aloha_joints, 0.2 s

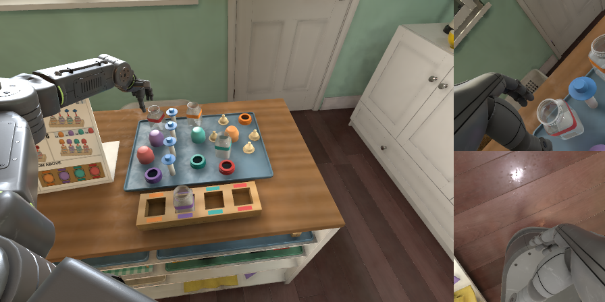R joints 0 27 -72 35 -27 11 -128, 180 -242 403, 47 68 -56, -40 -40 -83, 81, tips 13 -10 103, 18 89 104, 3 90 105, -11 90 102, -24 88 86. L joints 88 60 -108 55 88 -38 20, 622 540 893, 1 -1 -100, -94 -33 -1, 56, tips 13 -5 105, 20 -73 105, 6 -74 105, -8 -34 55, -18 -33 50. Torso joints 697. Base. Head 22 48. Camera 122 31 1366, 62 25 -74, 38 -93 0
[1.542, 1.041, -1.876, 0.954, 1.540, -0.667, 0.357, 0.70, 0.013, -0.005, 0.105, 0.020, -0.073, 0.105, 0.006, -0.074, 0.105, -0.008, -0.034, 0.055, -0.018, -0.033, 0.050, 0.006, 0.469, -1.263, 0.617, -0.470, 0.194, -2.242, 1.00, 0.013, -0.010, 0.103, 0.018, 0.089, 0.104, 0.003, 0.090, 0.105, -0.011, 0.090, 0.102, -0.024, 0.088, 0.086, 0.697, 0.000, 0.000, 0.000, 0.386, 0.838]

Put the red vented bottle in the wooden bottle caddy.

[1.541, 1.038, -1.876, 0.951, 1.542, -0.666, 0.355, 0.70, 0.013, -0.005, 0.105, 0.020, -0.073, 0.105, 0.005, -0.073, 0.106, -0.008, -0.034, 0.055, -0.017, -0.033, 0.049, 0.007, 0.469, -1.266, 0.616, -0.470, 0.194, -2.240, 1.00, 0.013, -0.010, 0.103, 0.018, 0.089, 0.104, 0.003, 0.090, 0.105, -0.011, 0.090, 0.102, -0.024, 0.088, 0.086, 0.697, 0.015, 0.000, -0.006, 0.388, 0.838]
